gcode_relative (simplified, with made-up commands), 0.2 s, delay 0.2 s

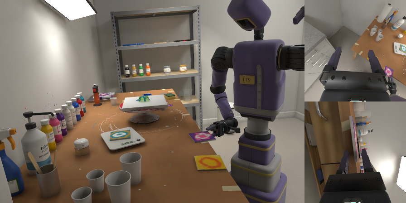R 169 -173 3, 97 -23 0, 0 0 100, 31. L 367 235 480, 85 -21 -48, -25 -97 -2, 68. Camera 1080 332 448, -70 -67 -25, -67 74 -8

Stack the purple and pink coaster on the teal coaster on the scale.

G4 P0
